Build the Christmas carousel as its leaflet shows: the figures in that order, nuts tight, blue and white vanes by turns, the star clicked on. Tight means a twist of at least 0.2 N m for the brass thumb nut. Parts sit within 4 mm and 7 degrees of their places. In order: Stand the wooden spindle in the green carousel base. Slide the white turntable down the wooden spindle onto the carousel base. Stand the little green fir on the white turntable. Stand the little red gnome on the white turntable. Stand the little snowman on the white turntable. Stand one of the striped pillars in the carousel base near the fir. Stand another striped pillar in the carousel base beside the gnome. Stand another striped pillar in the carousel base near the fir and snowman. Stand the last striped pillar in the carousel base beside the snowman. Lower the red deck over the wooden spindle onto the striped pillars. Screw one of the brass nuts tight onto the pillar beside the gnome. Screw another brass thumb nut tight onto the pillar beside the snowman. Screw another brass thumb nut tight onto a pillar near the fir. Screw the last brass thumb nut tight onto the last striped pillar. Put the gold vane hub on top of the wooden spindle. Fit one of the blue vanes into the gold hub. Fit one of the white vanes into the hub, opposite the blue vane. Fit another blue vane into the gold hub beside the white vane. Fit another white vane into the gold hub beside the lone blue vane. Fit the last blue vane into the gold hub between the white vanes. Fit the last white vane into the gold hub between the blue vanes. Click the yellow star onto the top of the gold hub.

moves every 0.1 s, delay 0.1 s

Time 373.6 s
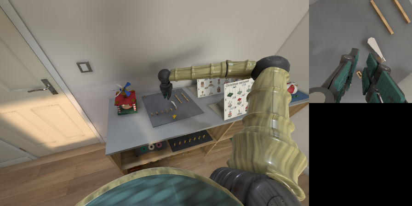C542 R531635413515594530590500456018e630552350 E479542

R529515498500464500500
R527517499500466500500e537525468
R523519498499471500500
R518520499499477500500
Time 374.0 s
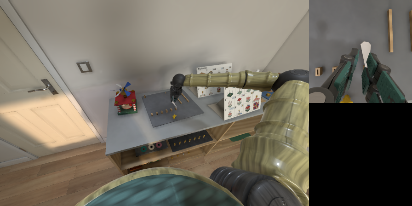C542 R544641412497594535600500509018e648561336 E479542

R510517499500486500500
R503512499
R500506499500499500500
hold
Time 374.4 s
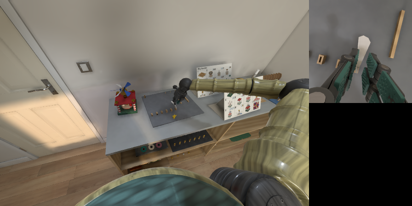C542 R549649412490594533595500531018e654565331 E479542

hold
hold
R499507500500499500500
R499513500
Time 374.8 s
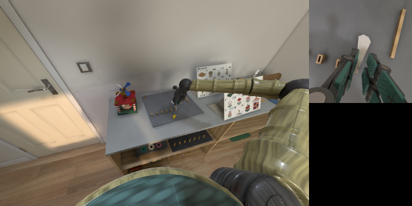C542 R549649412489594532595500531018e654566331 E479542

R500513500
R500509500
hold
R499500499501500500482
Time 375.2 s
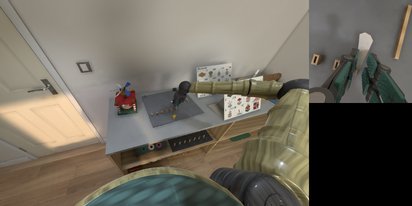C542 R549655412489594532595500532018e653566332 E479542

hold
hold
hold
hold
